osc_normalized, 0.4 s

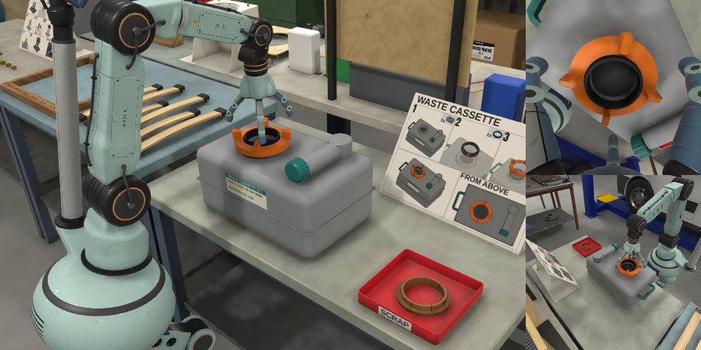R 386 63 1016, 1 1 -100, 52 -85 -1, 142, tips 0 -94 139, 81 47 139, -81 47 139. Base. Camera -276 -1124 1670, 42 75 -51, 85 -52 -7

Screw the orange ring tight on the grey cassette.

[-0.260, -0.043, 0.392, 0.118, -0.467, -0.014, -1.00, 0.000, 0.000, 0.000, 0.000, 0.000, 0.000, 0.000, 0.000, 0.000, 0.000, 0.000, 0.000]
